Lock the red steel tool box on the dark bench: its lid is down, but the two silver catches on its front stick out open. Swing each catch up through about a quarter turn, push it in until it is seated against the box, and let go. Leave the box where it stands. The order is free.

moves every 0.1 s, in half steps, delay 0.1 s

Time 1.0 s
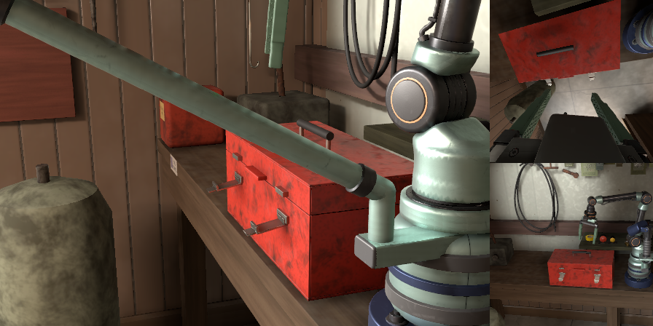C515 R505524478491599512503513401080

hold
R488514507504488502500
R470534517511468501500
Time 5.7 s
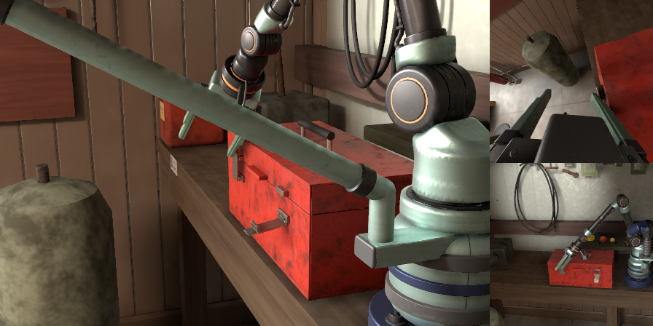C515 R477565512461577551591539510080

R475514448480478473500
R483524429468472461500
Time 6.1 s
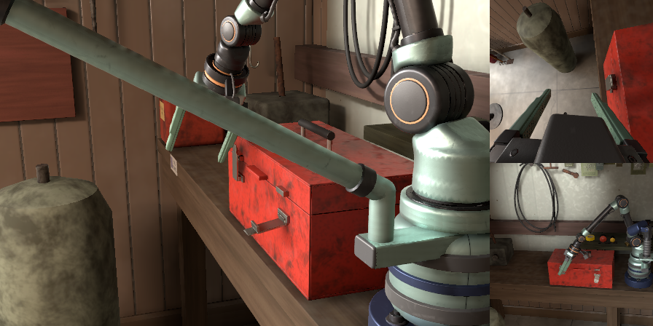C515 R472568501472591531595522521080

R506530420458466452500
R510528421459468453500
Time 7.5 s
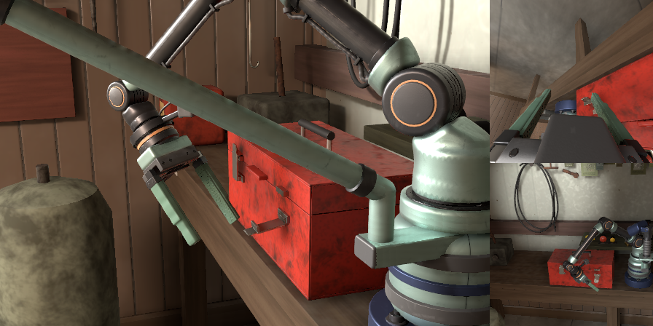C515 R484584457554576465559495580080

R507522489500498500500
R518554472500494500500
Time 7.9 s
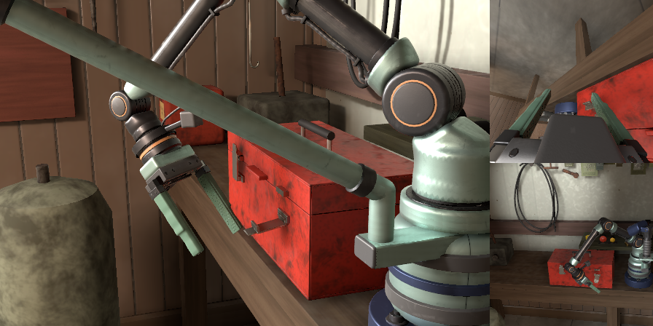C515 R486592453555576466557495582080

R527524483
R513492494
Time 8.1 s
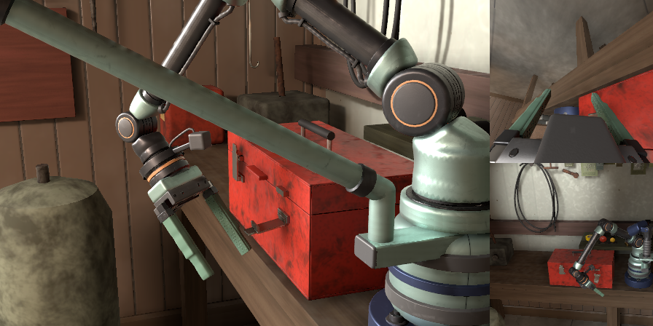C515 R489596451555576466557495582080

R503468500
R496454498500498500500
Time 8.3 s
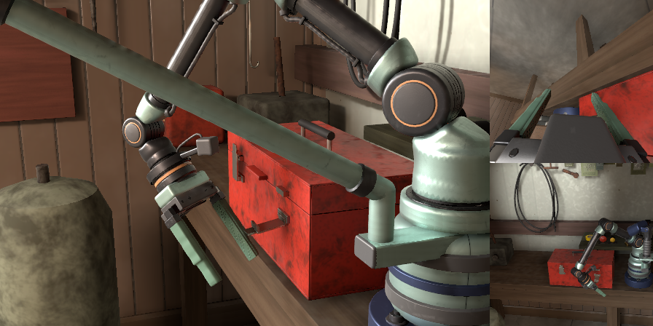C515 R491595450555577466557495582080

R499448498
R503446500500500500500
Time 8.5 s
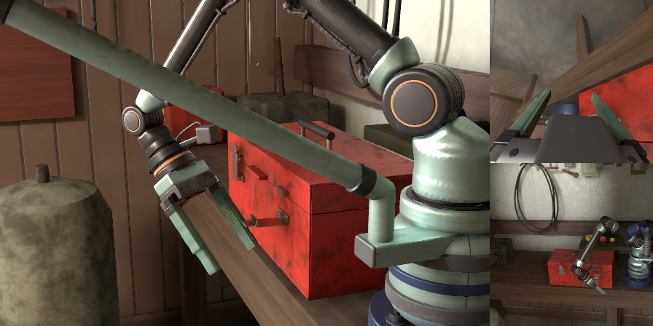C515 R490591450555577466557495582080

R504446505507504505500
R504450507515510511500
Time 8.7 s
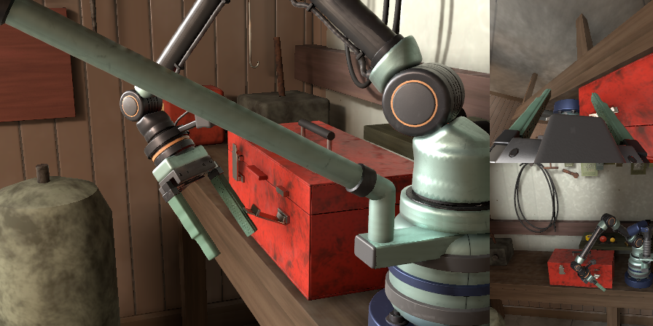C515 R491584450554577467557495582080

R503456510525518521500
R503464513535528530500
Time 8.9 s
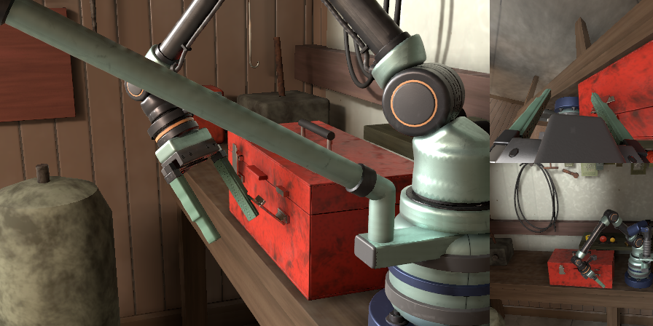C515 R491579451550581468560494580080

R504472517542534538500
R505476519542538541500
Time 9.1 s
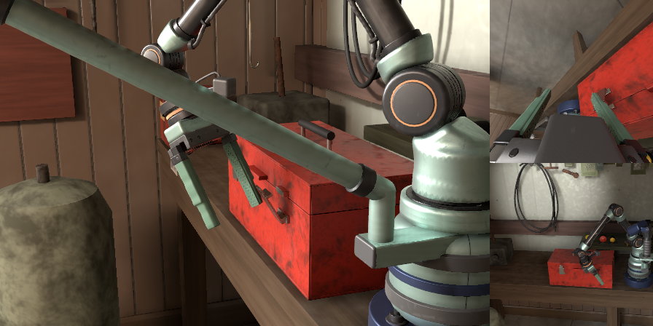C515 R491575453534591477570491570080

R508476519537538542500
R512478518533536540500
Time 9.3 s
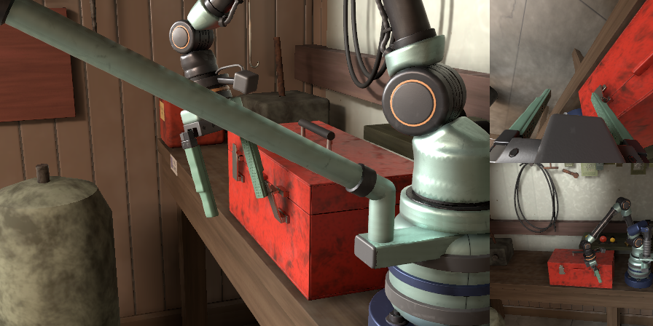C515 R492572455516598488581493558080

R514486514524528529500
R516498507511518514500
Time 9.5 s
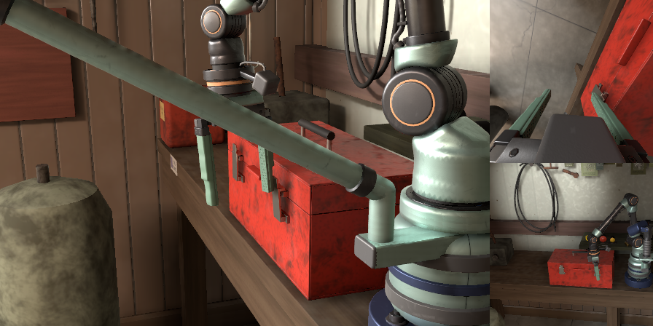C515 R493570457505600496587498550080

R517506502
hold
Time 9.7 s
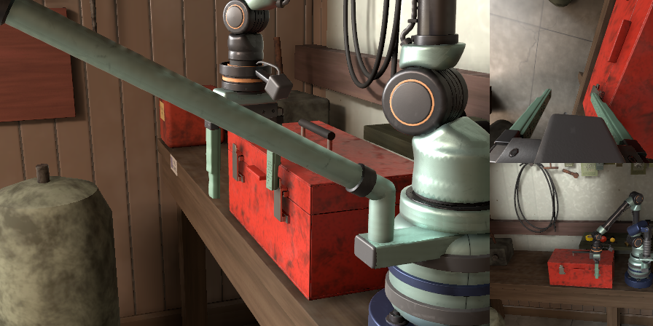C515 R494569458497600502590502543079

hold
hold
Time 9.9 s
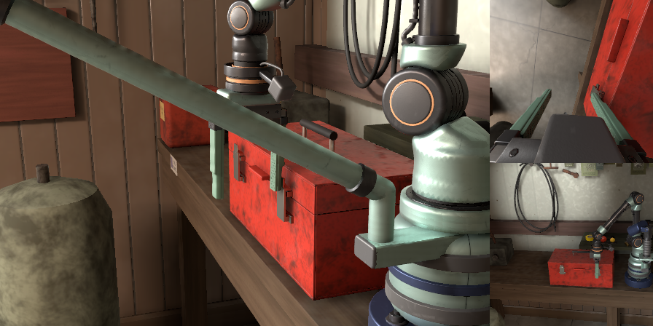C515 R495570458497600502591501543079

R503504497
R491502495497496497500
R475498489497490497500
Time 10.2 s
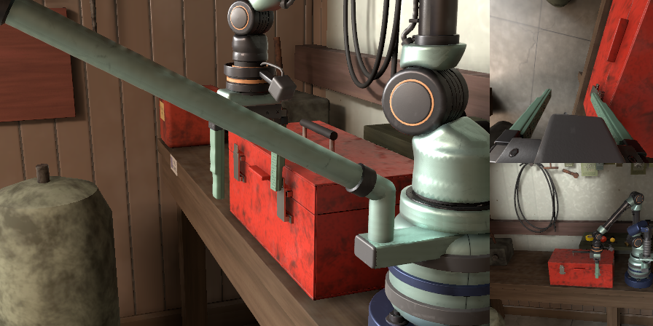C515 R495570458498600502590501543080

R459486479499482498500
R450470468500478500500
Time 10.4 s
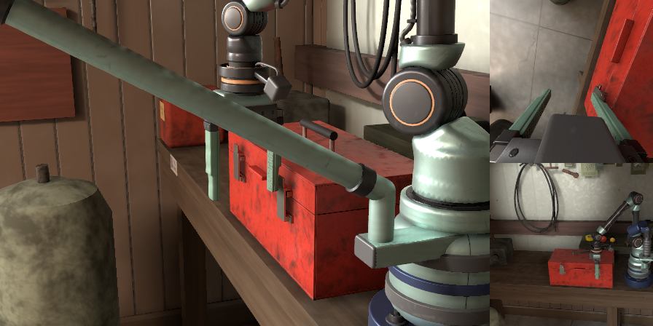C515 R492569457499600501589501547080

R454456457500478500500
R465446451500478500500
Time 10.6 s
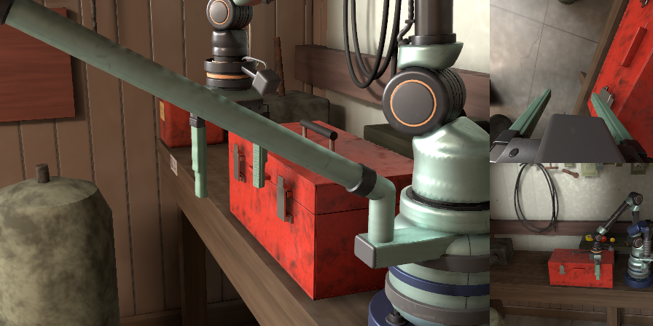C515 R486565453499600501584501554080

R479446453500480500500
R488454461500484500500
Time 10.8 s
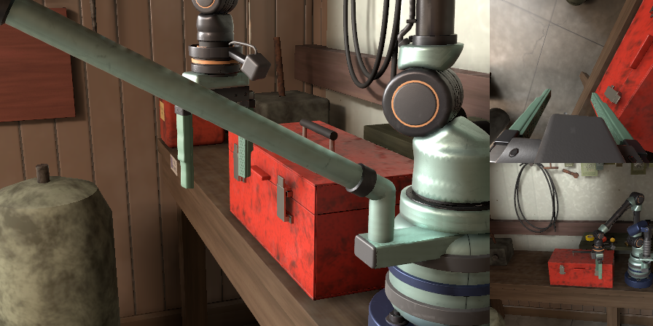C515 R483559447498600501580501560080

R494474477
R498492491
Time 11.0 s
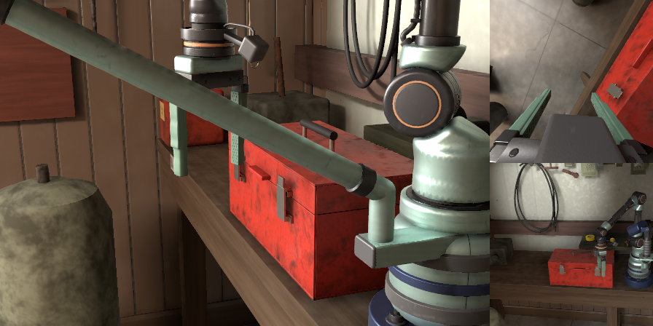C515 R482556444498600501577501564080

hold
hold
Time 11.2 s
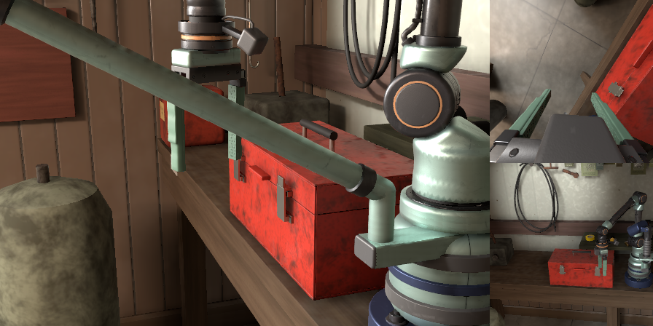C515 R482555443498600501576501564080

R500500500
hold
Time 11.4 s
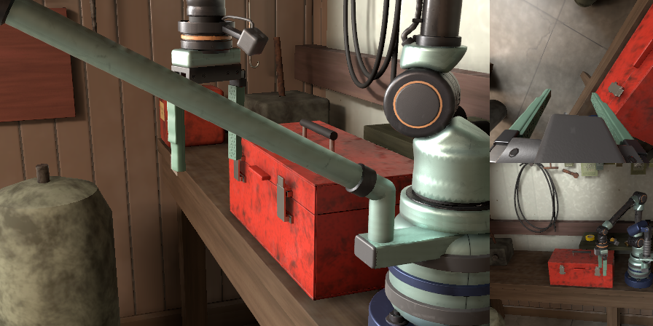C515 R482555443498600501576501564080

hold
hold
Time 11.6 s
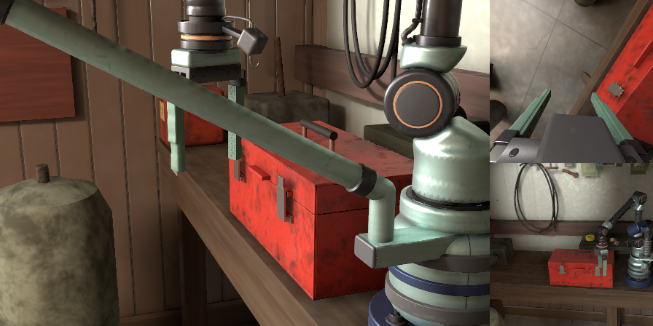C515 R482555443498600501577501564080

hold
hold
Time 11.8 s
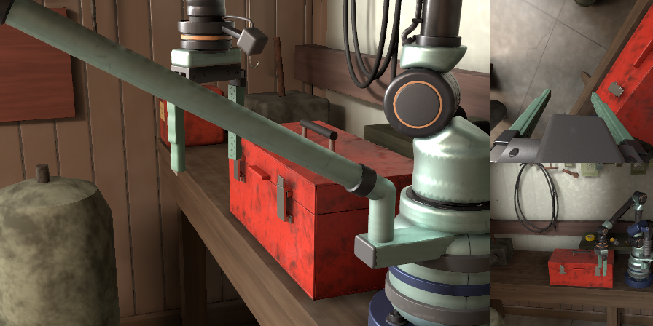C515 R482555443498600501577501564080

done
